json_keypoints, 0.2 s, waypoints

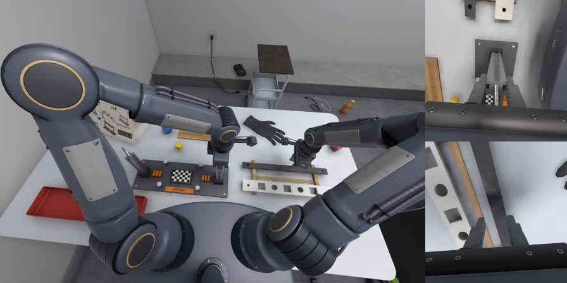R 361 -358 87, 0 0 -100, 97 -26 0, 36. L 307 -29 221, 0 0 -100, -100 10 0, 29. Base. Head 0 58. Camera 41 -1 786, 53 0 -85, 0 -100 0
{"right": {"points": [360.5, -358.0, 207.3, 333.7, -350.6, 87.3, 388.0, -365.0, 87.4]}, "left": {"points": [307.6, -29.4, 341.0, 282.8, -26.8, 221.0, 332.1, -31.7, 221.0]}, "base": [0.0, 0.0, 0.000], "head": [0.002, 1.011]}

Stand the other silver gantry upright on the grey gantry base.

{"right": {"points": [360.6, -357.9, 207.2, 333.9, -350.7, 87.1, 388.2, -365.1, 87.3]}, "left": {"points": [308.4, -29.1, 327.7, 290.0, -27.1, 207.8, 325.3, -30.7, 207.6]}, "base": [-0.1, 0.0, 0.001], "head": [0.002, 1.009]}
